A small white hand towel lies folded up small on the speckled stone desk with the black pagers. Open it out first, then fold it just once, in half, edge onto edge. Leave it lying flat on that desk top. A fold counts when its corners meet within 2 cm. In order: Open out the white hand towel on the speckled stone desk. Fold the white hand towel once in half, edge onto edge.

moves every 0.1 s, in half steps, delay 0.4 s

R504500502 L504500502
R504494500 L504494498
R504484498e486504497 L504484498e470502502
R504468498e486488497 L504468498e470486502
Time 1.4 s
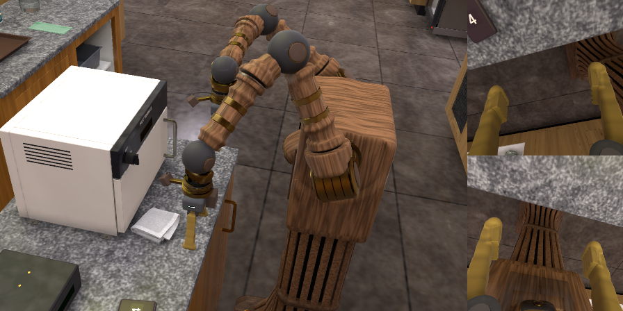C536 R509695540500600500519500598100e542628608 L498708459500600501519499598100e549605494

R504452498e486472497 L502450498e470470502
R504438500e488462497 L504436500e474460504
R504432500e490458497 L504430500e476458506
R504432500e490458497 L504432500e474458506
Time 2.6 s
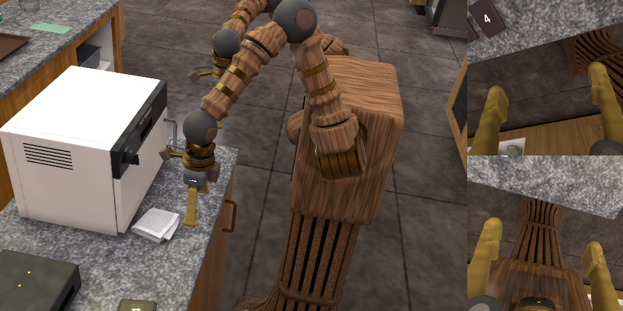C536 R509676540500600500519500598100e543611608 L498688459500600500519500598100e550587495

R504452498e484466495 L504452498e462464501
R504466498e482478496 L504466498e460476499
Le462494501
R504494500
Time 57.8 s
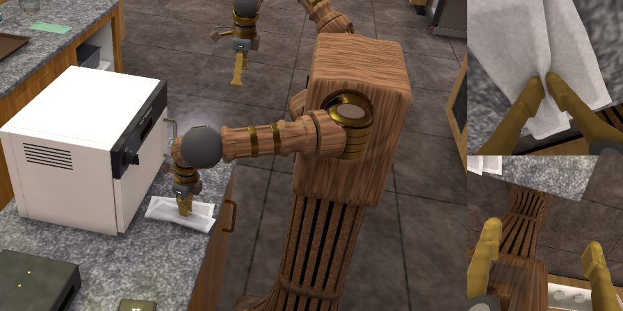C536 R521662574500600500519500598100e558596640 L487749519501600502538498592004e505646459

hold
L504494498504500500500
L504498500
hold
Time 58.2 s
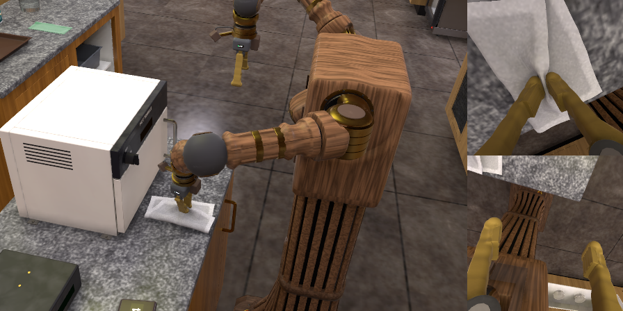C536 R521662574500600500519500598100e558596640 L487744518503599515538485591004e507645451

hold
L504498498506500500500e502528500
L503496494516500497500e510532479
L503496488532500493500
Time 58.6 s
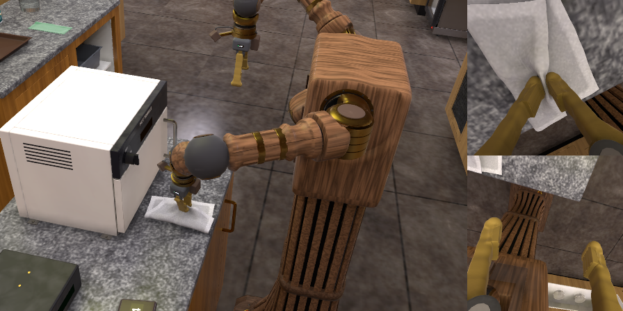C536 R521662574500600500519500598100e558596640 L487743518503598517538483591004e508644449

L501494482545500490500
L496492476555500489500
L492490471559498489500
L489490459559494487500
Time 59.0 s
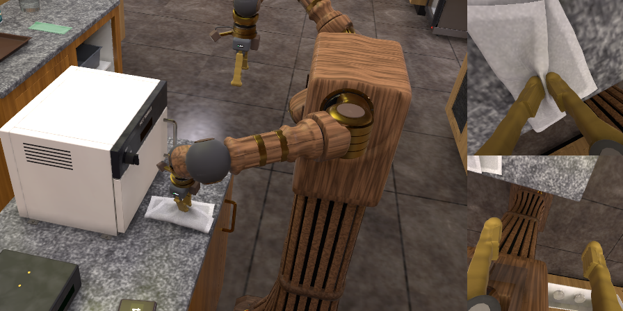C536 R521662574500600500519500598100e558596640 L487743518505597522538478590004e509646447

L484492449557490485500
L481494437551486482500
L482498429541484481500
L484506425526482480500e526552494
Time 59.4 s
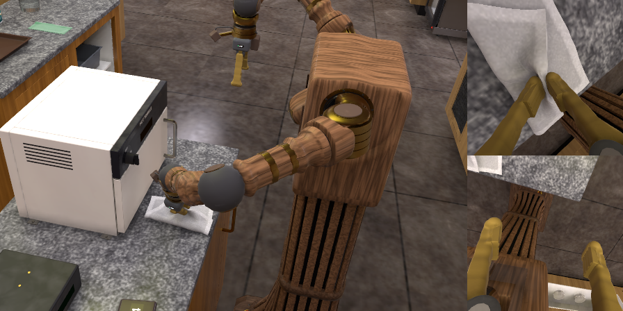C536 R521662574500600500519500598100e558596640 L486742514511587549535451580004e516652434

L488514423512480479500
L492520426503482482500
L496522432495484484500
L500518446
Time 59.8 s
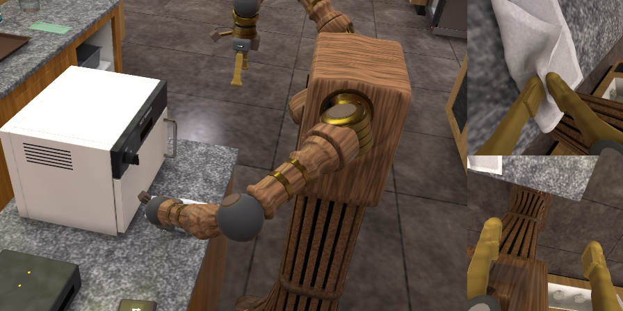C536 R521662574500600500519500598100e558596640 L483742505514570570524429566004e526661423

L501512460
L502506476
hold
hold
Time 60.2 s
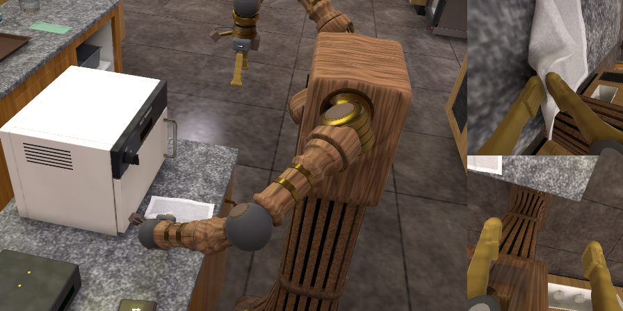C536 R521662574500600500519500598100e558596640 L481745493514567573510426566004e530664420

hold
hold
hold
L504498500498500500503
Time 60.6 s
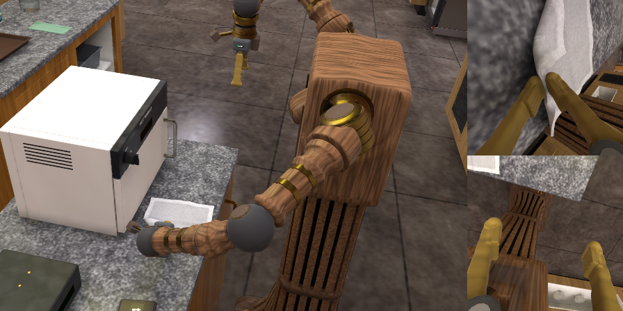C536 R521662574500600500519500598100e558596640 L480746489514568572508427567004e531664419

hold
L504498500500500500511
L504496498
L503496494498500500517
L501492488494500500500
L500488480486500501504
L498480470474500504500
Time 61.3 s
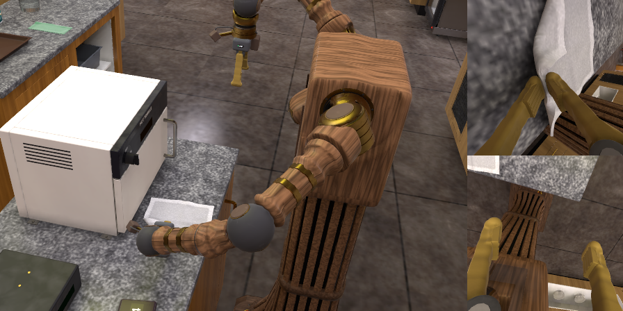C536 R521662574500600500519500598100e558596640 L480746489514568572508427568004e531664419

L497474466460500507500
L498470470449500510500e471452512
L499470482441500511506
L501470494435500513500
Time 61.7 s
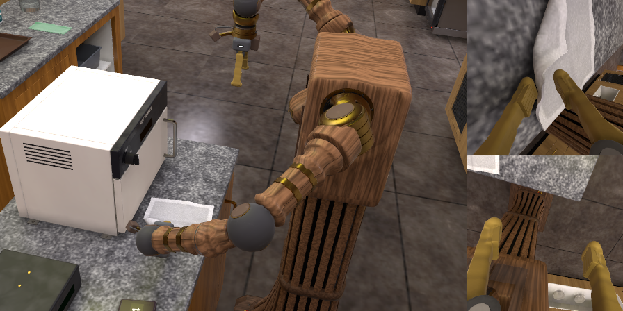C536 R521662574500600500519500598100e558596640 L480746488514570570508429569023e531663419

L500474502431500514500
L501480510429500514500e426458576
L501488514433498514500
L501494514445498513500
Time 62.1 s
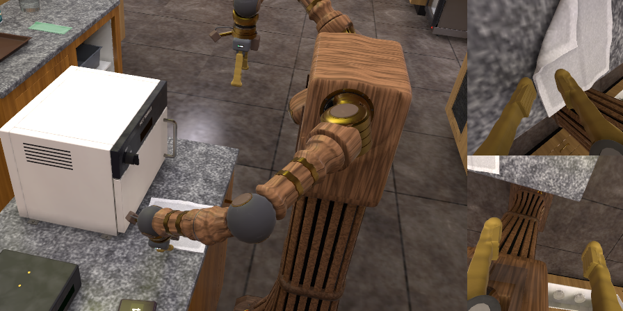C536 R521662574500600500519500598100e558596640 L479742483510585552511447584029e530654417

L503498510461498509500
L502500506476500506500
L504500502
hold
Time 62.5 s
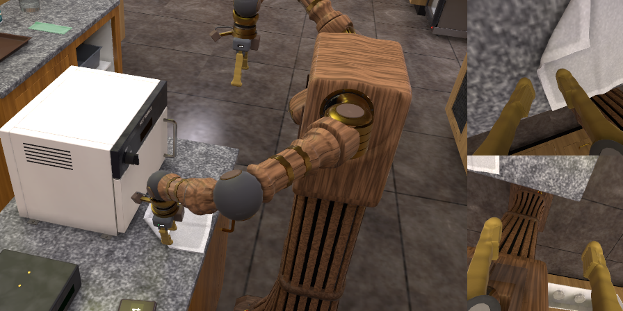C536 R521661574500600500519500598100e558596640 L479739485504598518514482597029e523646423

hold
hold
L504500504500512500500
L503500508500526500500
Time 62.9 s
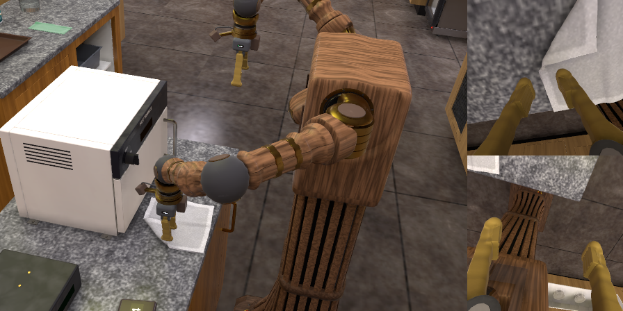C536 R521662574500600500519500598100e558596640 L479739486500600500514500599029e517644430

L501502516500548500500
L500504522500568500500
L500506528500584500500e472518548
L498506530500592500500e476520544
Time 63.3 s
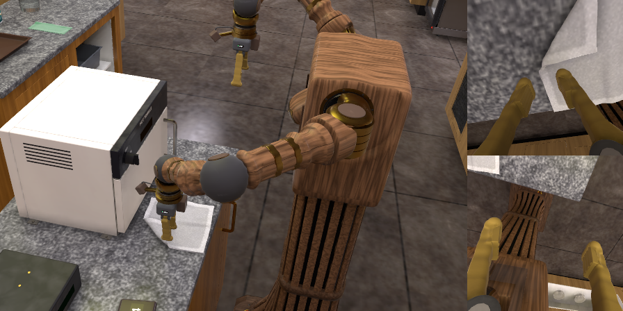C536 R521662574500600500519500598100e558596640 L479739487500600500515500599029e517643431

L499508532500596500500
L498510530500598500500
L497512532500598502500
L497516534500598502500e473524558
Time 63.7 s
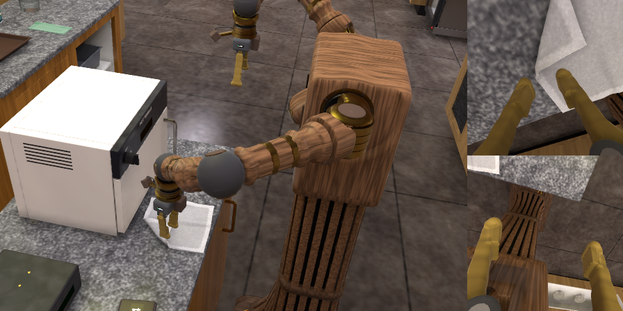C536 R521662574500600500519500598100e558596640 L478739489500600500539500592029e515643434

L497518534500594502500e475528558
L499522532500590500500e477532558
L500528526500572500500e482534550
L501530518500554500500
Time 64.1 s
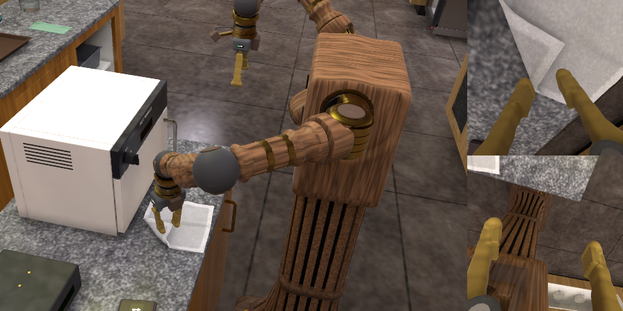C536 R521662574500600500519500598100e558596640 L477741495500600500584500555029e512644438

L503528510500532500500
L502522504500516502493
L502514500
L500508498500500502489
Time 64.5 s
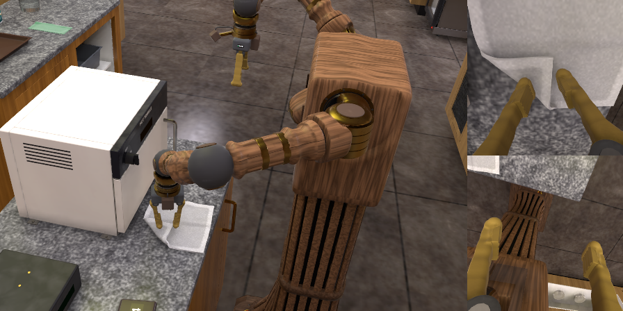C536 R521661574500600500519500598100e558596640 L476745500500600500600500509029e510647444

L500502498500500500500
L498500498500500500493
L498498498
L498498498498500500495
